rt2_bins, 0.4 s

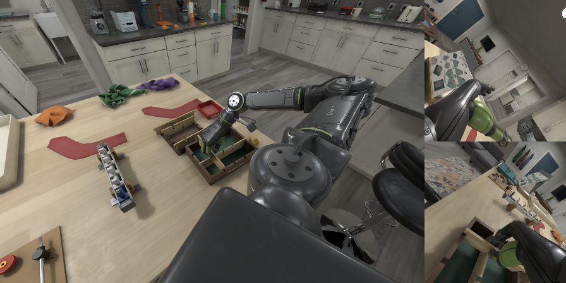R 289 -420 81, 5 1 -100, 42 91 3, 2, tips 15 40 124, 23 56 125, 6 57 125, -10 43 56, -22 42 51. L 506 139 530, 73 -67 8, -68 -74 2, 96, tips 15 12 123, 21 -106 124, 4 -106 125, -13 -107 122, -28 -104 102. Base. Head -57 46. Camera 65 -69 585, 37 -58 -72, -84 -54 0

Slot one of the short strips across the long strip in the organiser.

0 128 128 125 128 128 128 255 128 128 128 128 128 128 128 128 128 128 128 128 128 128 128 128 128 128 128 128 128 0 128 128 128 128 128 128 128 128 128 128 128 128 128 128 128 128 128 128 128 128
